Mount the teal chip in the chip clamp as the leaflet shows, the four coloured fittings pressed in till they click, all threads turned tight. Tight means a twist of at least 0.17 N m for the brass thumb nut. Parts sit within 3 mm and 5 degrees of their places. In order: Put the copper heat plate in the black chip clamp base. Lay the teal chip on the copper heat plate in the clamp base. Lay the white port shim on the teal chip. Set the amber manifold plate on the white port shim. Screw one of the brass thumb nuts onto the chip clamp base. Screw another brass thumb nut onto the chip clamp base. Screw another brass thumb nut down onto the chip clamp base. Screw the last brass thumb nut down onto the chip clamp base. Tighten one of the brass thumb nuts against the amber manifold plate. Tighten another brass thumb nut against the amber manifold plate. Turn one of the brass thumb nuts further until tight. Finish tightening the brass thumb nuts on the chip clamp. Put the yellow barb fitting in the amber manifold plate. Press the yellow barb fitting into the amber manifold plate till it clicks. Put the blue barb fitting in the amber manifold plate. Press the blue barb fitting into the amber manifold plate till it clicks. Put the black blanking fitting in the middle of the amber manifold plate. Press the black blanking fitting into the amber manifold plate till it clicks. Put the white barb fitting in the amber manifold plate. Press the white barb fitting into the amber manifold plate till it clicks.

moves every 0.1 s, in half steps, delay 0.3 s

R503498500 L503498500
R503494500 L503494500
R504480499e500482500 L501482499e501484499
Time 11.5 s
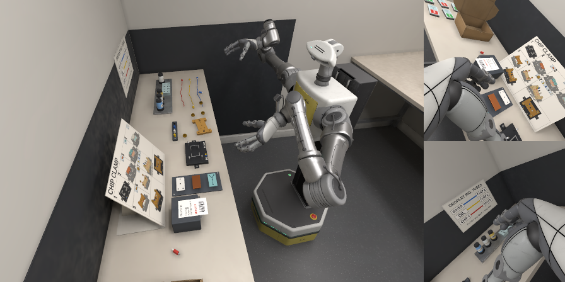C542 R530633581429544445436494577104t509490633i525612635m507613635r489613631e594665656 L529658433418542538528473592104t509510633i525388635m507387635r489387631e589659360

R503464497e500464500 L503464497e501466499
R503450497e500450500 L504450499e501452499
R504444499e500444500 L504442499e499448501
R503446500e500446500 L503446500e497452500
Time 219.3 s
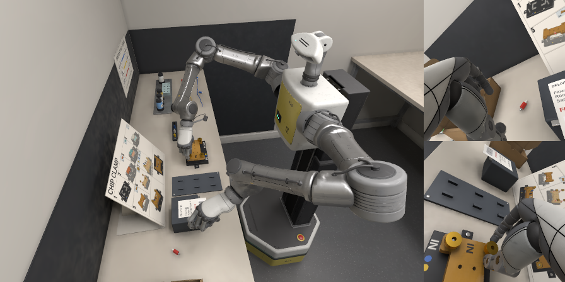C542 R468708452500600500484500401012t516532634i517571636m507549568r489546560e492614548 L489686347471594484583533544034t514484625i516414627m507453580r489457571e586602322

R501500501500384500500m500498507r500499506
R503498500501384499500t500499500i499500500m500498508r500499507
R504498499501384499500m499500507r500499506
R504498499501384499500m499500502r500499505
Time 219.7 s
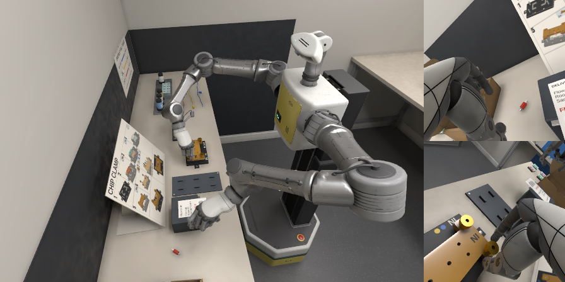C542 R468708453499600500550500413017t515528634i517574636m507548570r489546562e489633548 L489686347471594484583533544034t514484625i516414627m507453580r489457571e586602322

R503498500503384500500m500500502r500499504
R503498500503384503500m500500502r500499502
R503496500503384503500
R501496501503384503500m500500502
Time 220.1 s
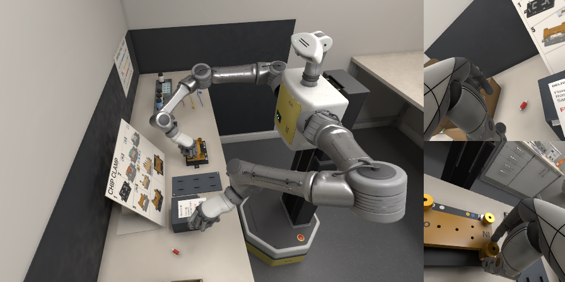C542 R468708452501600499598499478017t515528634i516574636m507547577r489544570e487639527 L489686347471594484583533544034t514484625i516414627m507453580r489457571e586602322

R501496501504384502500
R503498503504384504500e515456440
R503498503503384503500m500501501
R500496503503384503500
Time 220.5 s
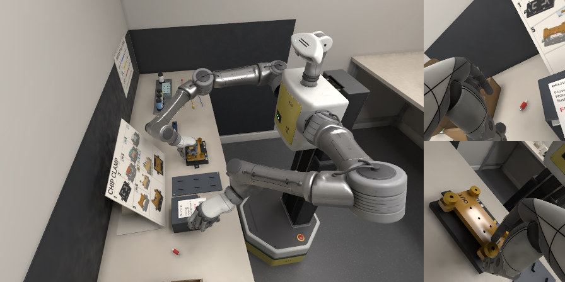C542 R468708452501600498582500557017t515528634i516574636m507546579r489543571e488636507 L489686347471594484583533544034t514484625i516414627m507453580r489457571e586602322

R500496503503384503500
R501496501500384503500e510436502
R501496501500384503500
R503496503500384503500
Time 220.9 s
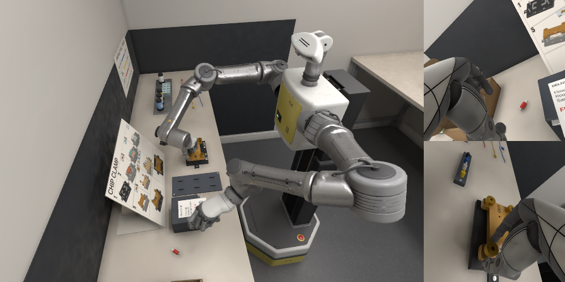C542 R468708452501600500514500599017t515528634i516574636m507547580r489543571e491626500 L489686347471594484583533544034t514484625i516414627m507453580r489457571e586602322

R501496504500386500500
R501498504500386500500
R500498503500386500500
R501496501500386500500
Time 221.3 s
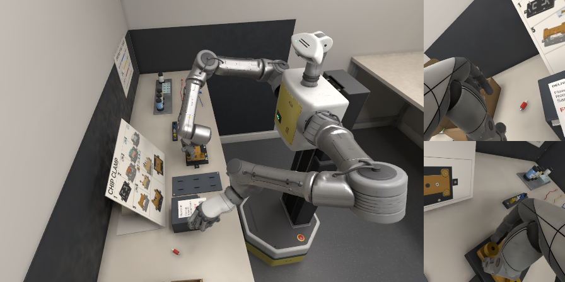C542 R468708452500600500436500577017t515528634i516574636m507547580r489543571e492613504 L489686347470594484583533544034t514484625i516414627m507453580r489457571e586602322

R503496503499386501500e503476585
R503498503497386500500
R503498503499390499500
R501498504499404499500e508492564
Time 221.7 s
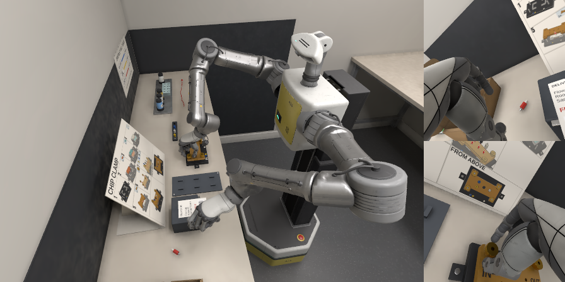C542 R468708452500600501400500505017t515528634i516574636m507547580r489543571e492605518 L489686347471594484583533544034t514484625i516414627m507453580r489457571e586602322

R500498503497426500500
R499498501496458498500
hold
hold
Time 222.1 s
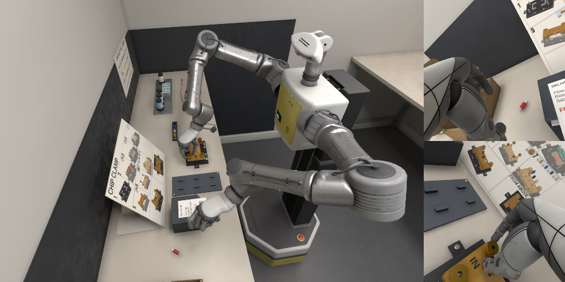C542 R469708452500600502419501442017t515528634i516574636m507547580r489543571e494602534 L489686347471594484583533544034t514484625i516414627m507453580r489457571e586602322

hold
hold
hold
hold
